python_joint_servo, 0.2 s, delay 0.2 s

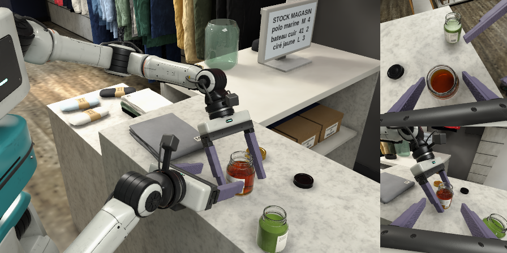R joints 36 16 -54 101 -143 44 3, 523 129 95, 49 76 -43, 84 -54 0, 97. L joints 53 48 -57 87 -99 60 -27, 585 201 31, 34 -47 -81, -81 -58 0, 103. Torso joints 390. Camera 524 -512 594, -8 86 -50, 100 9 0
right.servo_j([0.628, 0.272, -0.939, 1.761, -2.497, 0.765, 0.047])
right.gripper.move(0.097)
left.servo_j([0.917, 0.840, -0.989, 1.511, -1.720, 1.042, -0.479])
left.gripper.move(0.103)
torso.move(0.390)

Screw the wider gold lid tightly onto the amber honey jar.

left.servo_j([0.936, 0.908, -0.961, 1.578, -1.680, 1.089, -0.465])
